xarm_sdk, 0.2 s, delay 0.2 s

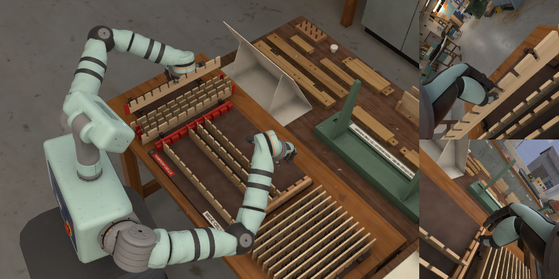R 633 -82 151, 0 0 -100, 99 17 0, 20, tips 12 24 105, 18 56 106, 3 56 105. L 483 451 116, 0 0 -100, 17 -99 0, 2, tips 13 -31 104, 18 -45 105, 3 -46 105. Base. Camera -51 -904 1585, 28 55 -78, 89 -46 0
right.set_servo_cartesian([633.5, -82.2, 150.9, -180.0, 0.1, 99.7])
right.set_gripper_position(207)
right.move_thumb(12.4, 23.6, 104.6)
right.move_index(18.3, 55.6, 105.6)
right.move_middle(3.1, 56.0, 105.4)
left.set_servo_cartesian([482.7, 450.5, 116.4, 179.9, 0.1, 9.5])
left.set_gripper_position(19)
left.move_thumb(12.7, -31.4, 103.9)
left.move_index(17.9, -45.4, 105.3)
left.move_middle(3.0, -46.2, 105.3)
base.move(0.0, 0.0, 0.0)

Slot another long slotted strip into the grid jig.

right.set_servo_cartesian([633.7, -82.0, 150.8, -180.0, 0.1, 99.7])
right.set_gripper_position(210)
right.move_thumb(12.5, 23.6, 104.6)
right.move_index(18.3, 56.2, 105.6)
left.set_servo_cartesian([483.2, 450.8, 124.4, 180.0, 0.3, 9.6])
left.set_gripper_position(0)
left.move_thumb(13.8, -41.0, 100.5)
left.move_index(17.3, -38.7, 102.8)
left.move_middle(3.3, -43.2, 104.0)
base.move(0.1, -0.1, 0.0)
